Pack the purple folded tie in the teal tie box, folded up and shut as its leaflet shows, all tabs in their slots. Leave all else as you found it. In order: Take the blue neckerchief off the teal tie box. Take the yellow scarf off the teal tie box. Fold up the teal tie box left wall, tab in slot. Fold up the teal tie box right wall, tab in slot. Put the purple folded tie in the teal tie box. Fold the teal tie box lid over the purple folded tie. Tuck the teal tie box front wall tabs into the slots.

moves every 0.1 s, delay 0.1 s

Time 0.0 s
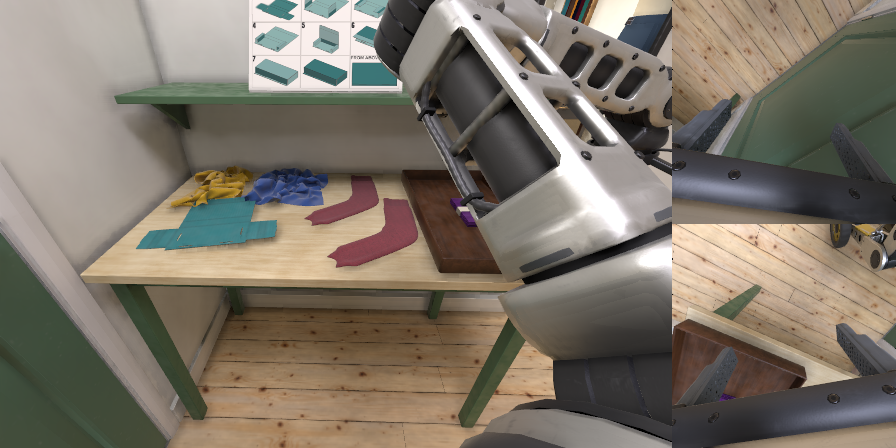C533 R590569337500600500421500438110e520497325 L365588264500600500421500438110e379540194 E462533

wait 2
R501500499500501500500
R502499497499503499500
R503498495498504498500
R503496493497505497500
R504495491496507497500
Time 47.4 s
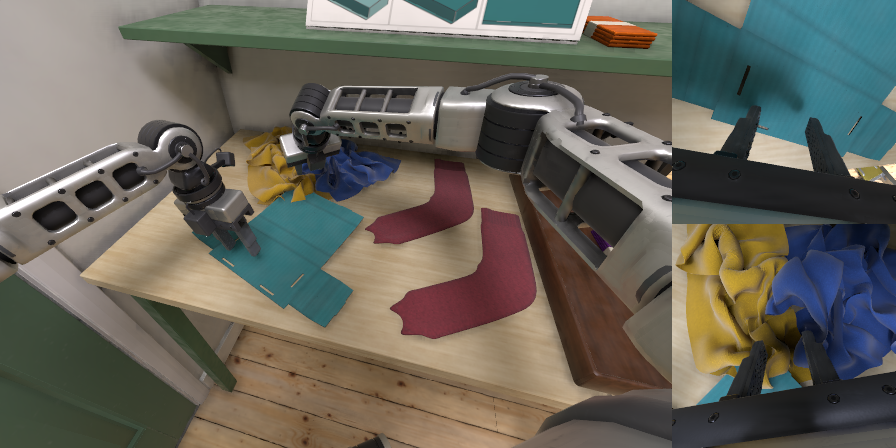C545 R485593387489587549592490539040e551536324 L456600337520598505591483462051e405551274 E481545

R527510448477476485500 L501493544526487502500
R526512450476476487500 L500493546527486501500
R522516455479479491500 L501494547528486500500
R517519461484484494500 L501495547528487499500
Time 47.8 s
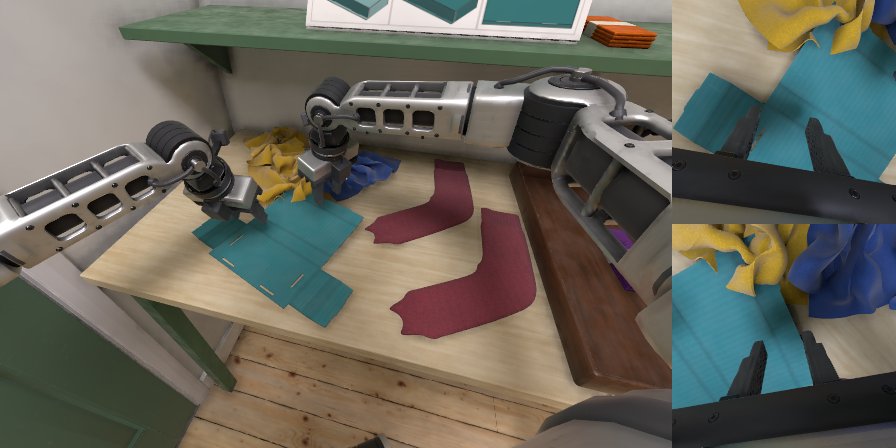C545 R497598364497599513568493573040e562535323 L456597359512586549598498479051e406552275 E481545

R513519469489488497500 L501499545526489498500
R509518477492492498500 L501503542523491497500
R505519488495496499500 L501512532515495498500
R502520496 L501520522
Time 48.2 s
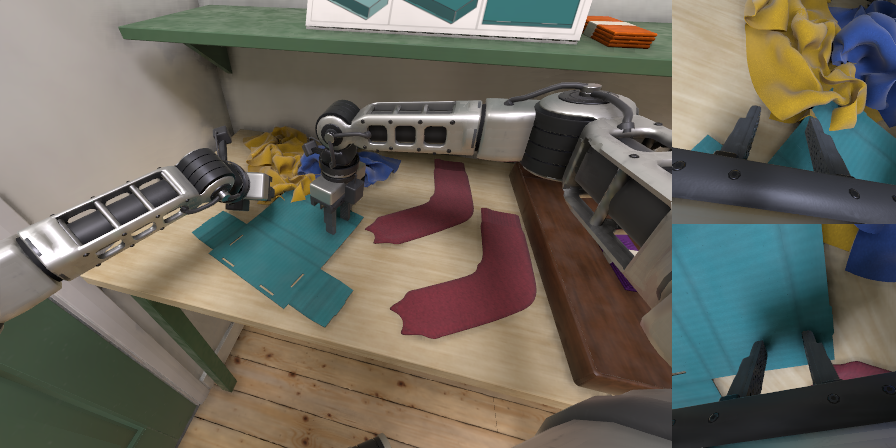C545 R501605354500600501558499581040e565538323 L456598375506568573600500491051e410557275 E481545

R500513500 L501522516
R500509500 L501519512
L500512507
hold
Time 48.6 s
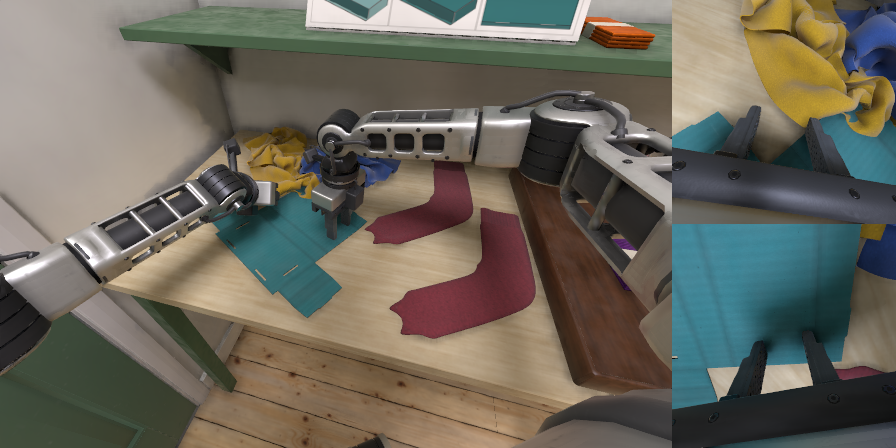C545 R501608354499600500558500581040e565539323 L457605381506566575600500492050e418561278 E481545

hold
hold
L501493501500500500518
L504485504501500500500
L512485511504501500500
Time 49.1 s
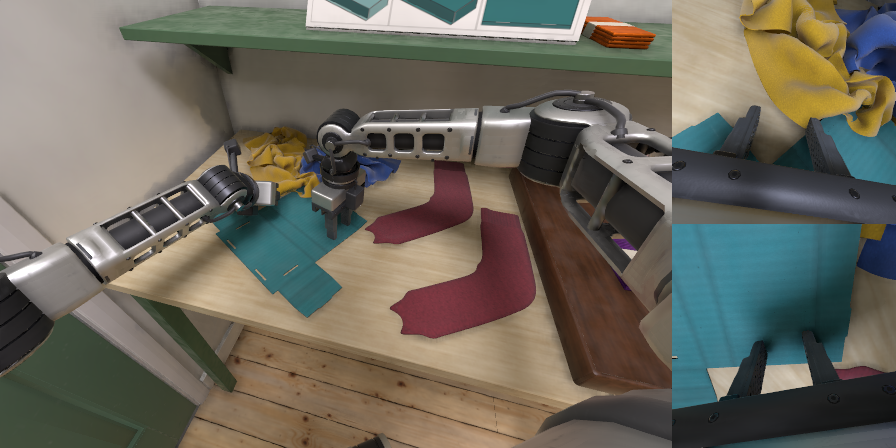C545 R501607354500600500558500581040e565539323 L457604382506566575600500492065e418560278 E482545

L520492517506502500500
L522501517507502500500
L518508514506502500500
L510514508
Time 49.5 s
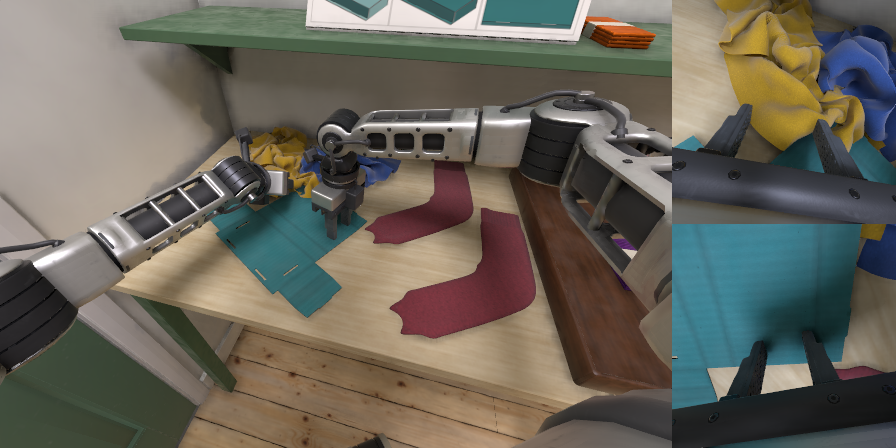C545 R501607354500600500558500581040e565539323 L465601388508559581599501489068e427560281 E481545

L503514503
L500510501
hold
hold
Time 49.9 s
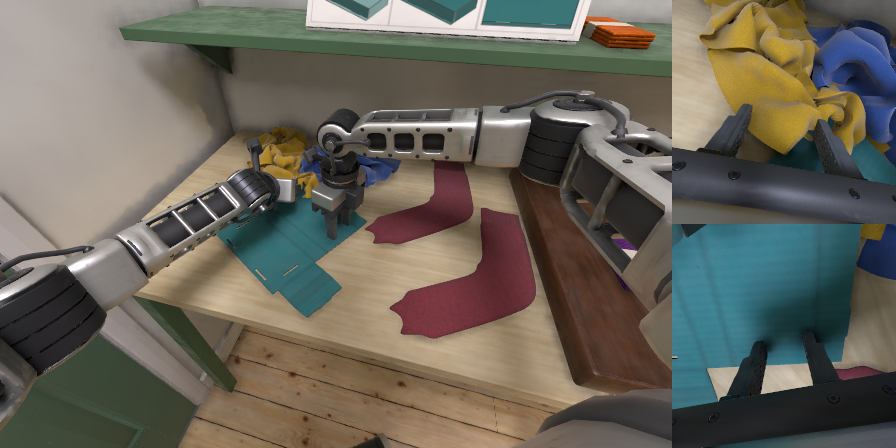C545 R501607354500600500558500581040e565539323 L467605389509557582599501489068e429562281 E482545

hold
hold
L499502501500500500490
L499502501500500500490
L499502501500500500490
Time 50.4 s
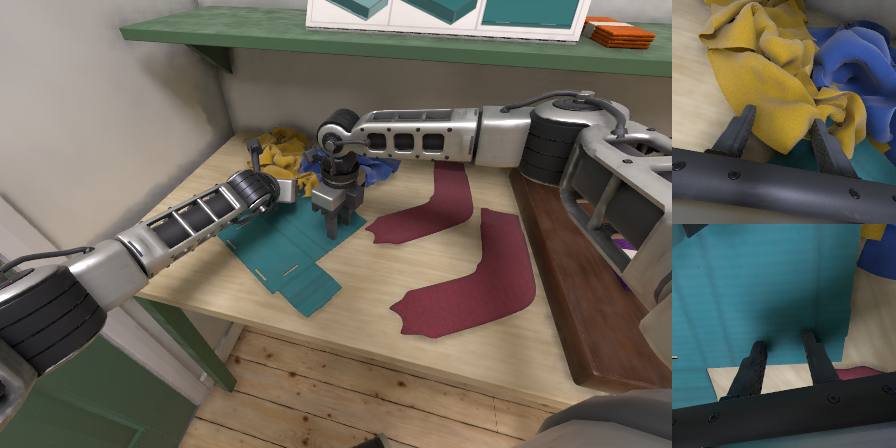C545 R501607354500600500558500581040e565539323 L467605389509557582599500489058e429562281 E481545

L500502501500500500490
L500502501500500500490
L500502501499500500490
L500502501499500500490
L500502501500499501490
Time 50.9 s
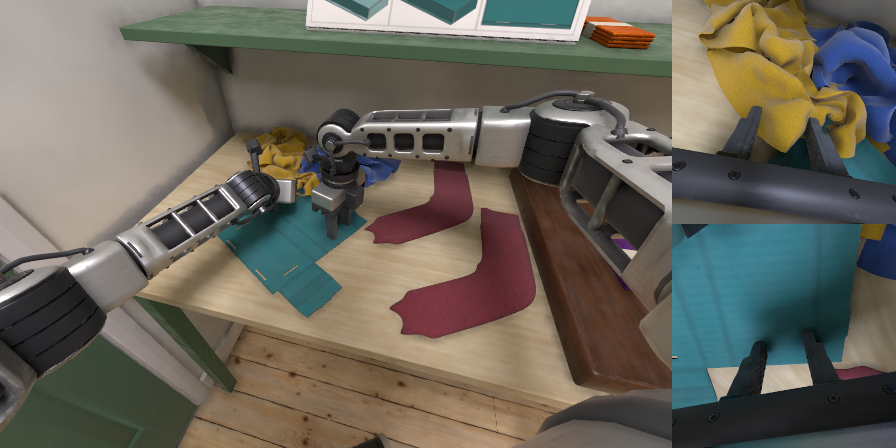C545 R501607354500600500558500581040e565539323 L467605389509557582599500489049e429562281 E482545

L500502501500500501490
L500502500499500500490
L499502501499500500490
L499501501500500500490
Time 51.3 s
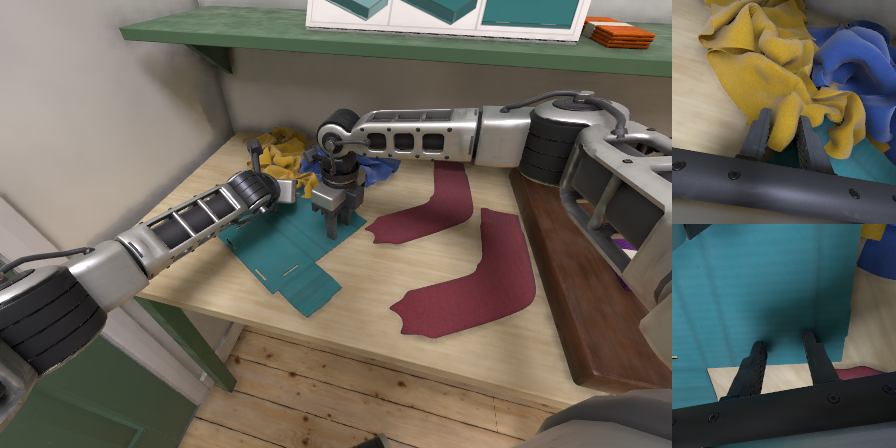C545 R501607354500600500558500581040e565539323 L467605389509557582599500489029e429562281 E481545

L499501501500500500490
L500501501500500500491
L501501501500500500491
L501501501500500500493
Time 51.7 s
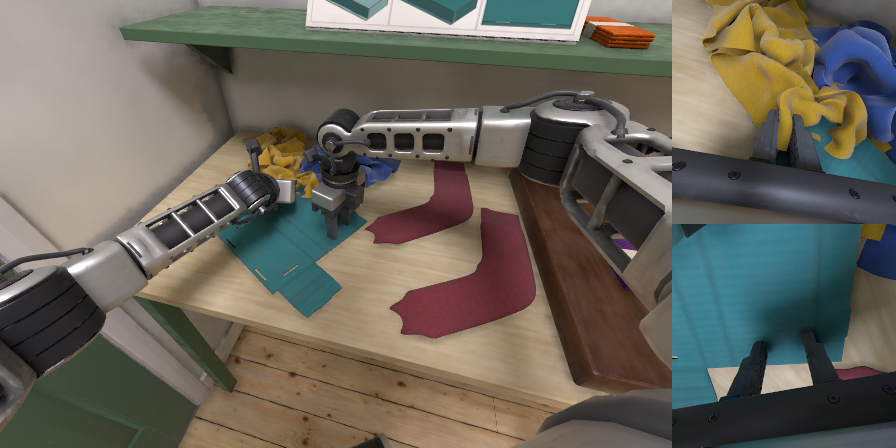C545 R501607354500600500558500581040e565539323 L466605389509557582599501489014e429562281 E482545

L499501502500500500494
L492500505502499499494
L484499509504498499500
L477498511506497499500
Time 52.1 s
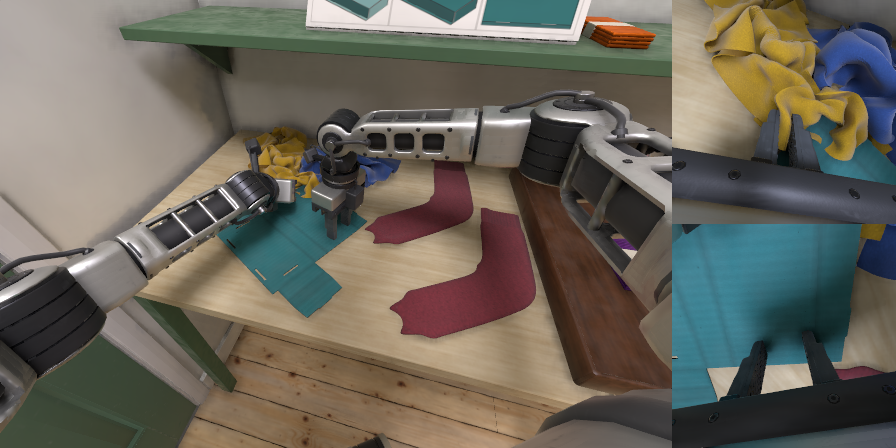C545 R501607354499600500558500581040e565539323 L465605390509556583599500489012e429562281 E482545

L475497511506496499500
L471497510505495499500
L469496508504495500500
L470498504503496500500
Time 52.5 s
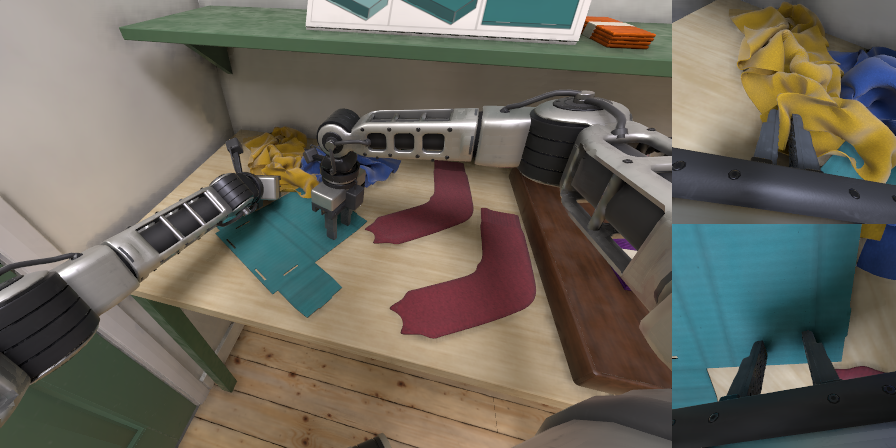C545 R501607354499600500558500581040e565539323 L453603394504548588600499496012e426563280 E482545

L472498502
L479500502500497501500
hold
R501509499
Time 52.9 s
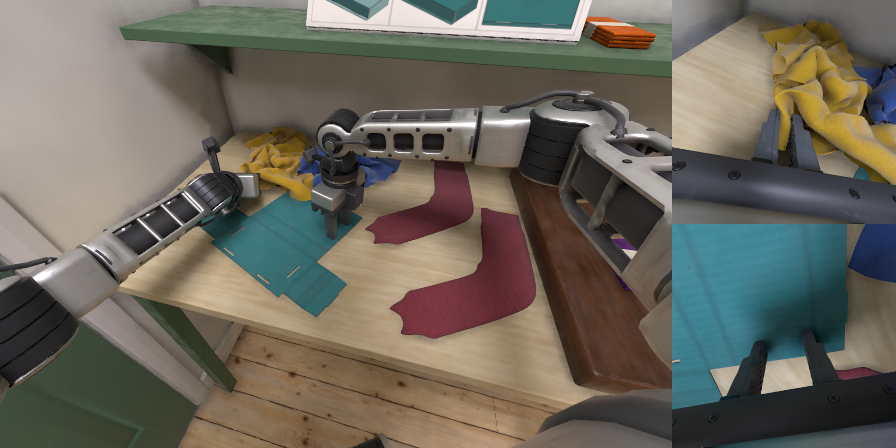C545 R501607354500600500558500581040e565539323 L444602395501546589600500499011e423563279 E482545

L500501500
hold
hold
hold
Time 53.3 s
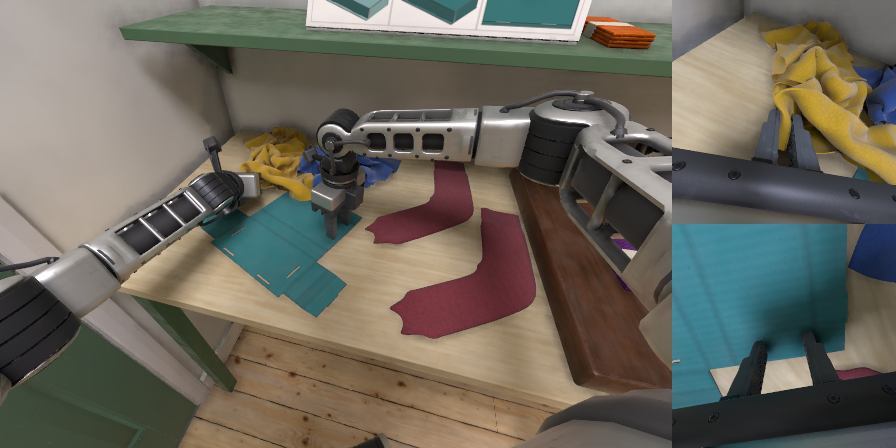C545 R501607354499600500558500581040e565540323 L445602395501546589600500499011e423563279 E482545

hold
L500502501
L500503502
hold
L500501501
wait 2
L494501500499503499500
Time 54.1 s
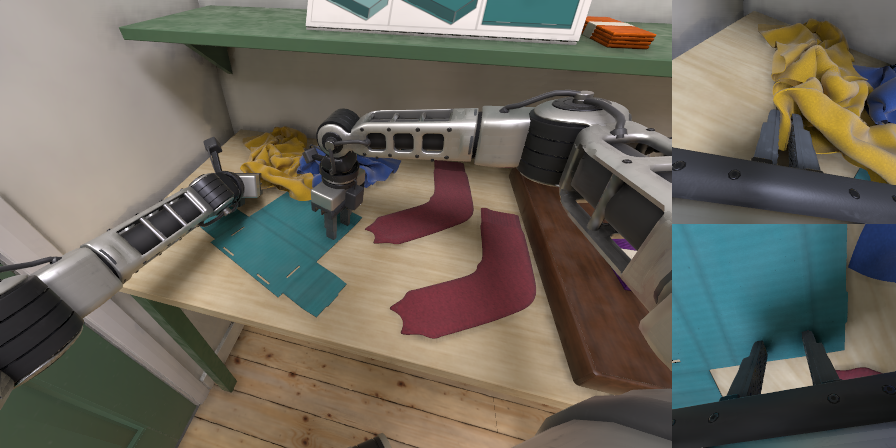C545 R501607354499600500558500581040e565540323 L445602395501546589600500499011e423563279 E482545

L486501500497507499500
L479500500496508500500
L478500500498506500500
L478500499499503500500e487488499
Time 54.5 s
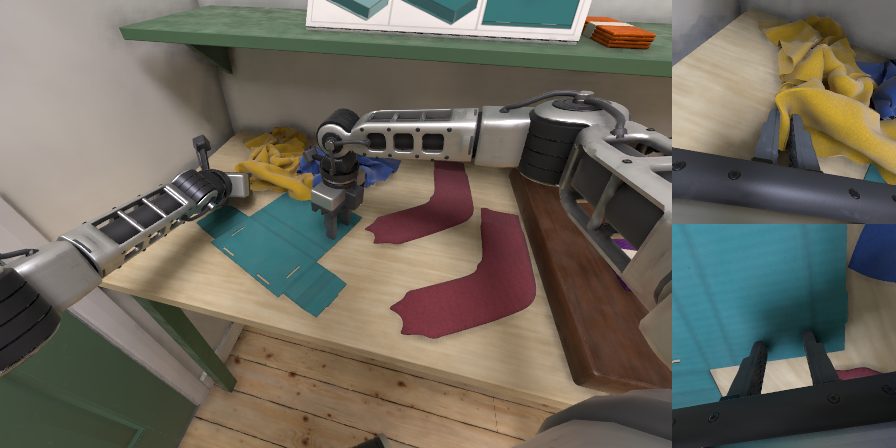C545 R501607354499600500558500581040e565540323 L438602395508549587600500490011e417558279 E482545

L478500498
L484500498
hold
L498502501500500500500
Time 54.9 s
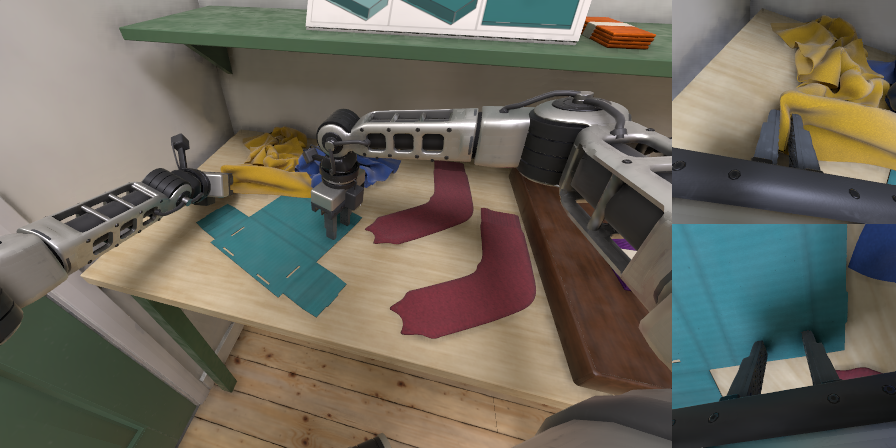C545 R501608354499600500558500581040e565540323 L431602394510550586599500489011e414556278 E482545

hold
hold
L498501501
L490501501500499500500
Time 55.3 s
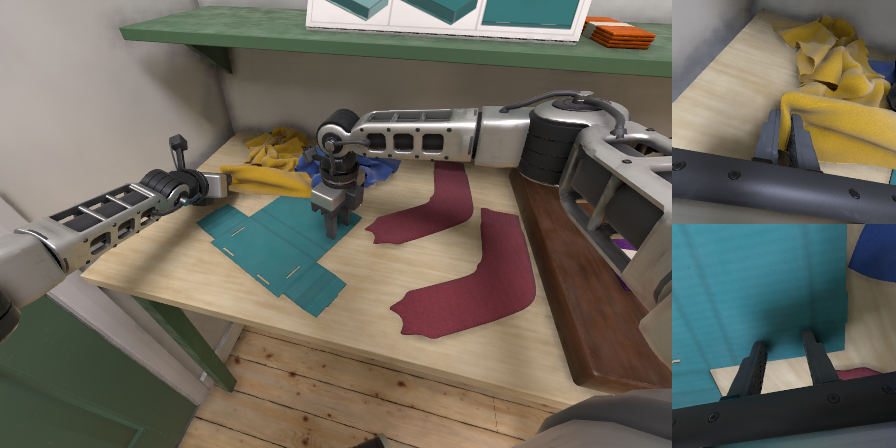C545 R501608354499600500558500581040e565540323 L431602394510549586599499488011e414556278 E482545

L481501500500498501500
L473502499500496501500
L468502499501495501500
L467503498501494501500
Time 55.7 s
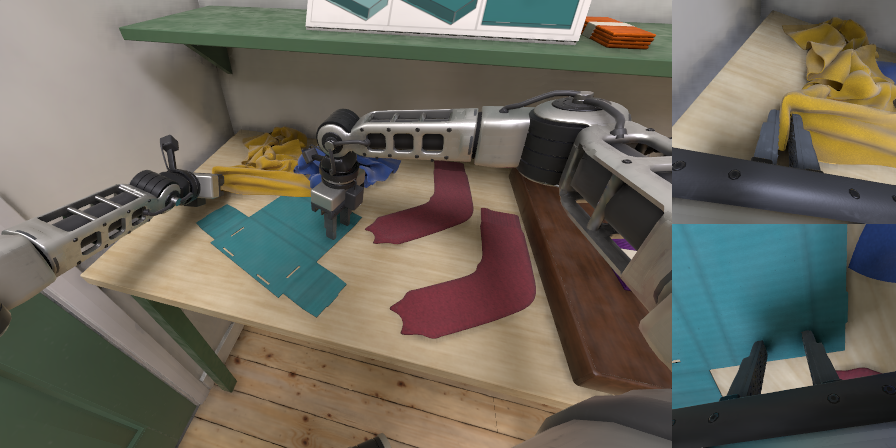C545 R500608354499600501558500582040e564540323 L425602393508549587600500491012e412555277 E482545

L472503498500494501500
L478503498500495501500
L481503498500496501500
L488502500500497500500
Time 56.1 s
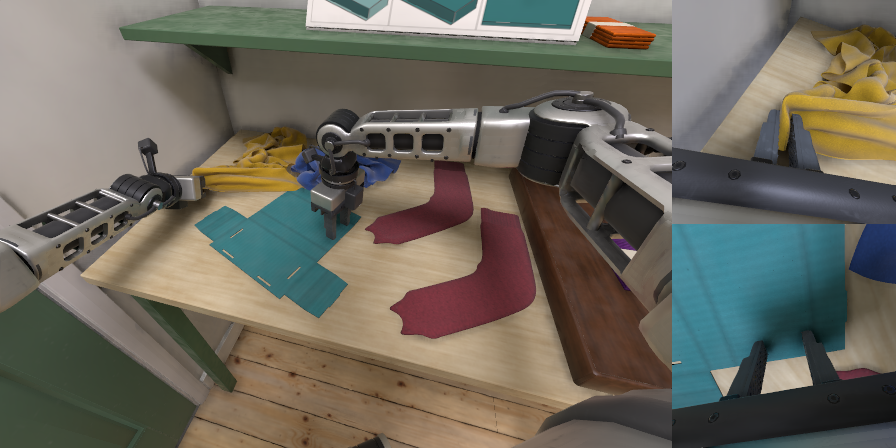C545 R500608354499600500557500582040e564540323 L413603392501549587600502498012e409556275 E481545

L494501501
hold
hold
hold
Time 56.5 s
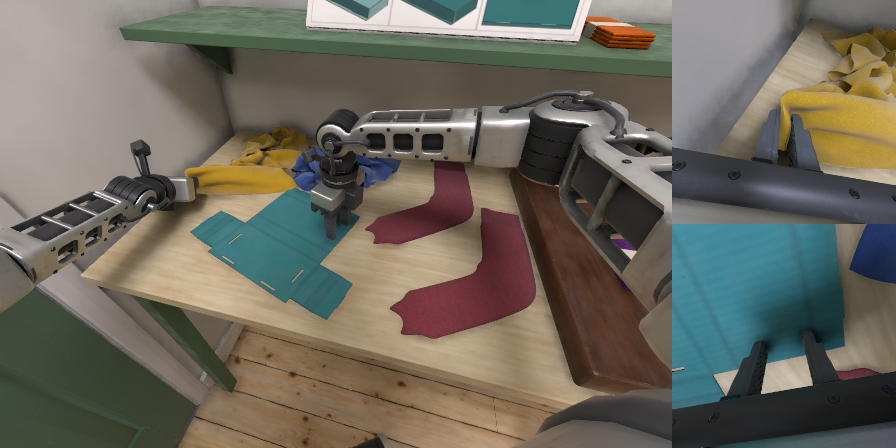C545 R500608354499600500557500582040e565540323 L410603392499549587600502500011e408556275 E482545

hold
L495500500499496500500
L489499499499492499500
L485498498499490499500
L484498498500489500500
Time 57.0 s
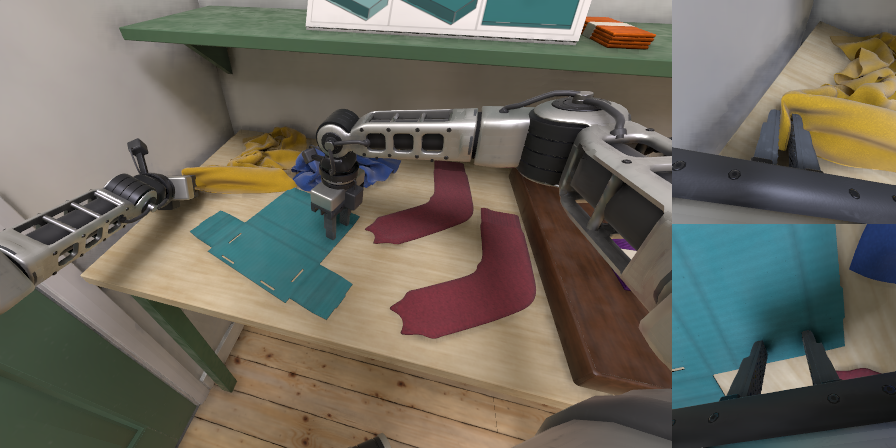C545 R500608354499600500557500582040e565540323 L407603391492550586600501509012e408558274 E481545

L483498498500489500500
L483498498500490500500
L487499499500493500500
hold
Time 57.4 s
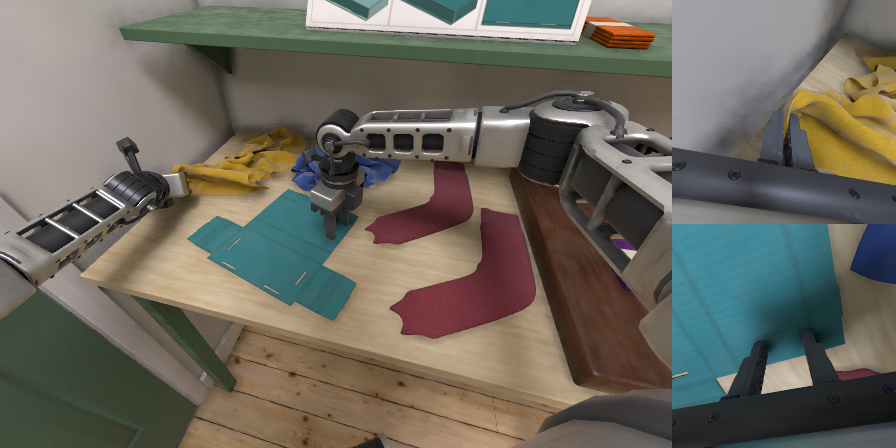C545 R500608354499600500557500582039e565540323 L401601390480549585598501522004e408559273 E482545

hold
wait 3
L501501501
L502501501
hold
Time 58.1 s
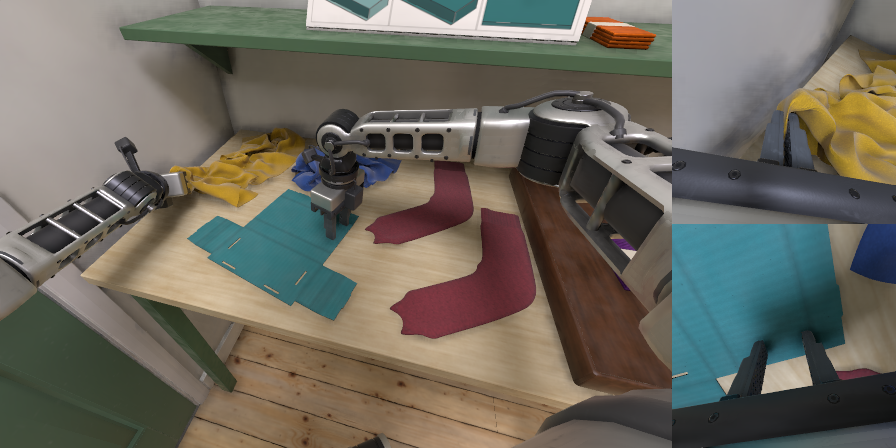C545 R500608354499600500557500582039e565540323 L401601390480549585597501522004e408559273 E482545

hold
hold
R501493494500501499540 L510501503500506501500
R499480484500500499540 L522500505500512501500
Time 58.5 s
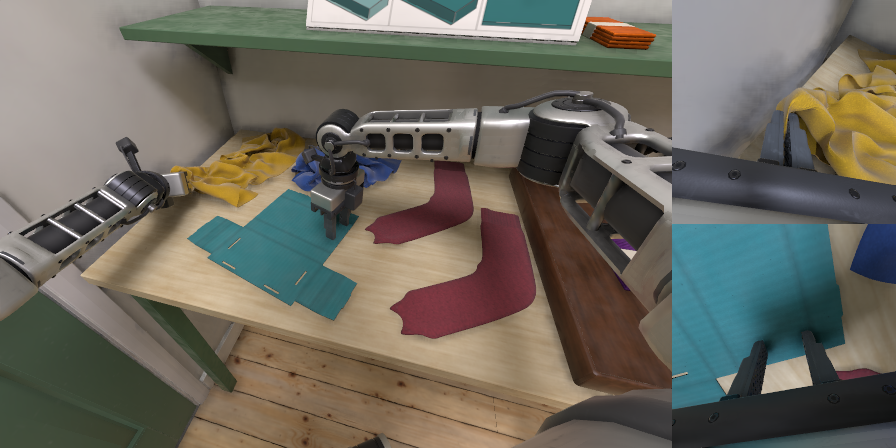C545 R500607354499600500558500582042e565540323 L402601390481549585598501521004e408559273 E481545

R490480465500498500540e505487500 L531499505500514500500
R485491446500497500520 L534501504500514500500
R483499441500496500500 L533504505500512500500
R485501445500496500500 L530505504500508499500
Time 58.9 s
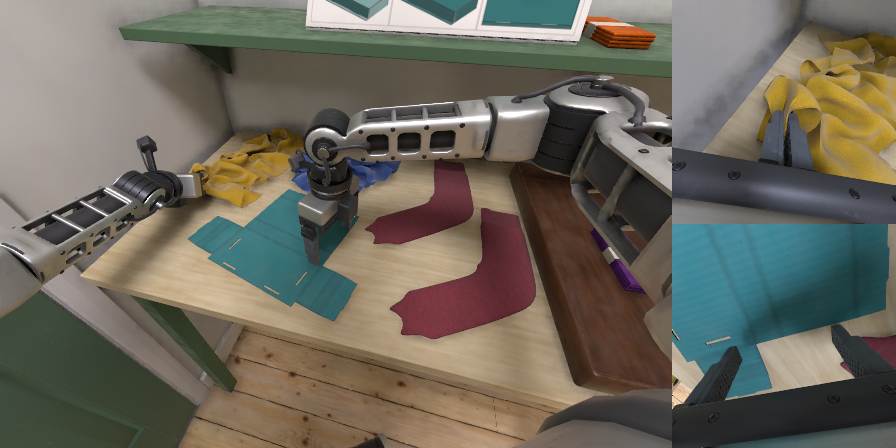C545 R495602333500600501554499584099e566536323 L417602393500549587600502499004e410557275 E482545

R488503457499497500500 L525505502500506499500
R492505470499498500500 L519505501500505500500
R496505484 L510502501
Le500497501
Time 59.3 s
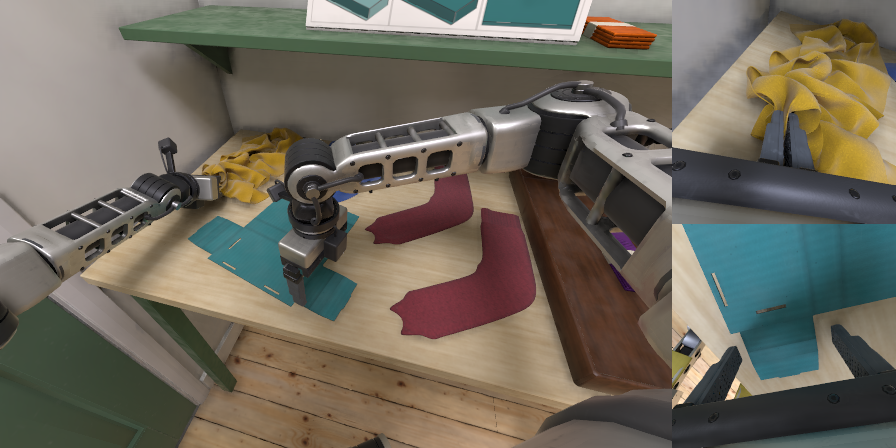C545 R492603319500600500551500586099e563537323 L425604393506549587600501493004e413558276 E482545

hold
hold
hold
hold
L499500499
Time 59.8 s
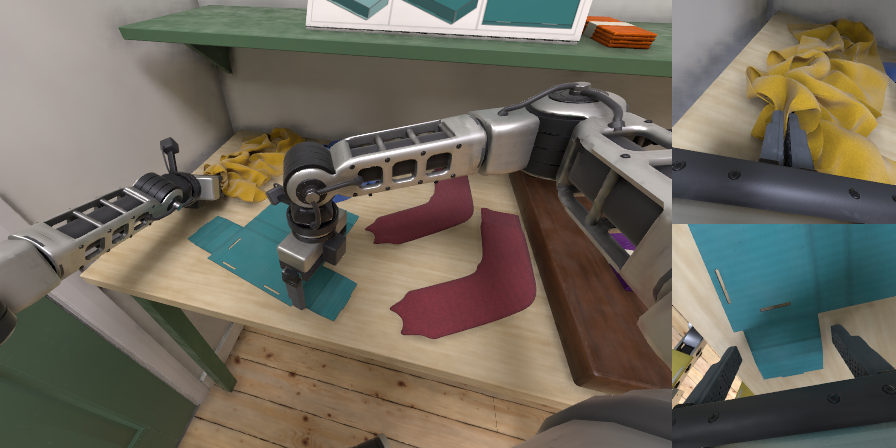C545 R491603319500600500551500586099e563537323 L425603393506549587600501493004e413557277 E482545

R500499500
hold
hold
hold
L500500500500500499540
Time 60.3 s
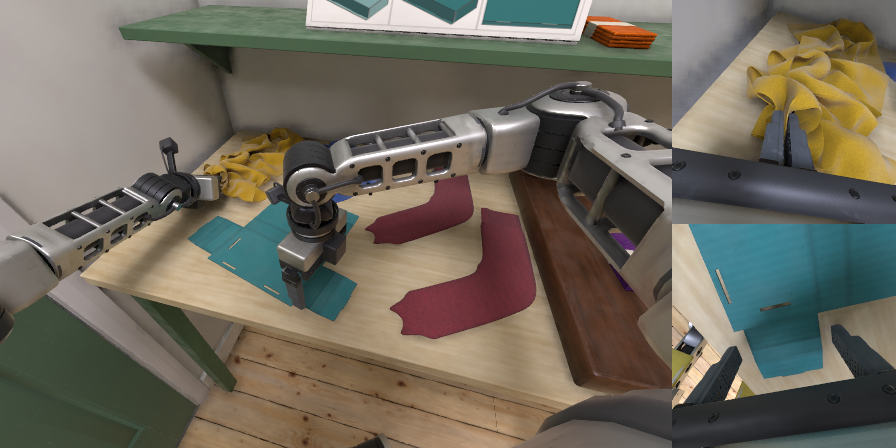C545 R491603319500600500551500586099e563537323 L425603393506549587600501493004e412557276 E481545

hold
hold
hold
hold
